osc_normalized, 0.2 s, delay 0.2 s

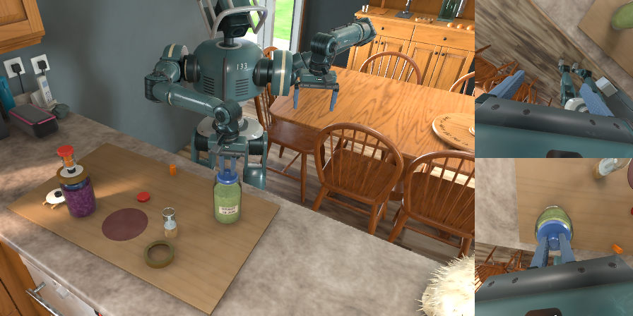R 521 59 205, 0 0 -100, -2 -100 0, 21. L 301 323 339, 0 0 -100, 0 -100 0, 110. Base. Camera 1421 175 901, -81 -8 -58, -11 99 2

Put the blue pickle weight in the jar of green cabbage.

[0.002, -0.001, -0.111, 0.000, 0.000, 0.000, 0.72, 0.000, 0.000, 0.000, 0.000, 0.000, 0.000, -1.00, 0.000, 0.000, 0.000]
